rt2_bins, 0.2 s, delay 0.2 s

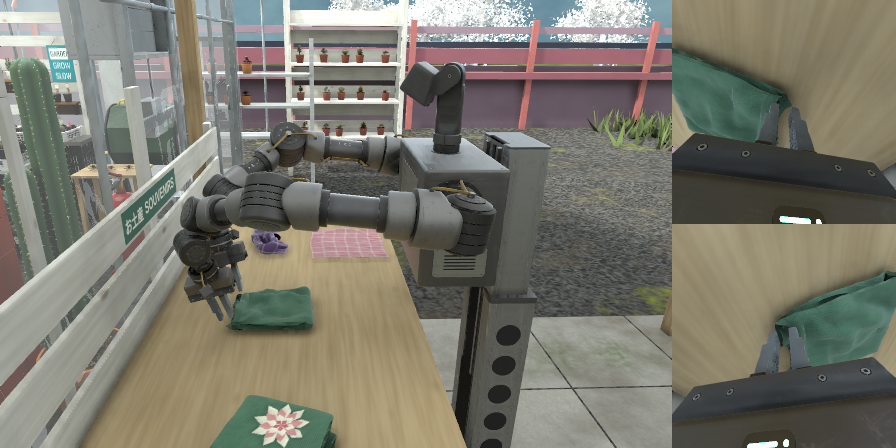R 589 -66 845, -26 17 -95, -96 -2 26, 15. L 592 69 844, -25 -17 -95, 96 2 -26, 15. Base. Camera 338 1121 1486, -2 -93 -36, -100 2 0

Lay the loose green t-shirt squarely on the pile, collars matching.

0 107 128 152 127 108 128 190 106 128 151 129 107 128 190 128 128 128
